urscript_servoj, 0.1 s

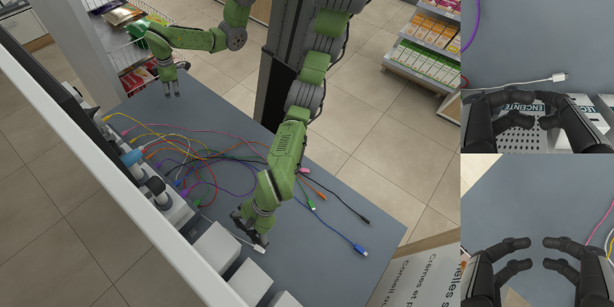R joints 9 -20 20 114 116 153 47, 350 -242 72, 0 0 -100, 50 86 0, 15, tips 19 -16 130, 18 16 130, -18 16 131, -18 -16 131. L joints 26 -10 53 59 151 108 35, 516 382 72, 24 1 -97, -8 100 -1, 0, tips 0 0 147, 18 -11 108, -18 -11 108, -18 11 108. Torso joints 828. Base. Camera 682 478 821, -35 -38 -85, -74 67 1
servoj([0.1617, -0.3490, 0.3542, 1.9974, 2.0205, 2.6658, 0.8174]) # right
rq_move(224) # right
set_thumb([0.019, -0.016, 0.130]) # right
set_index([0.018, 0.016, 0.130]) # right
set_middle([-0.018, 0.016, 0.131]) # right
set_ring([-0.018, -0.016, 0.131]) # right
servoj([0.4530, -0.1813, 0.9201, 1.0385, 2.6360, 1.8857, 0.6088]) # left
rq_move(255) # left
set_thumb([0.000, 0.000, 0.147]) # left
set_index([0.018, -0.011, 0.108]) # left
set_middle([-0.018, -0.011, 0.108]) # left
set_ring([-0.018, 0.011, 0.108]) # left
set_torso([0.828])
set_base([0.000, 0.000, 0.0000])

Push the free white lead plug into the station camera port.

set_index([0.018, 0.015, 0.130]) # right
servoj([0.4917, -0.1299, 0.8381, 1.0201, 2.7195, 1.7467, 0.6302]) # left
set_thumb([0.000, 0.000, 0.146]) # left
set_base([0.000, 0.000, 0.0002])
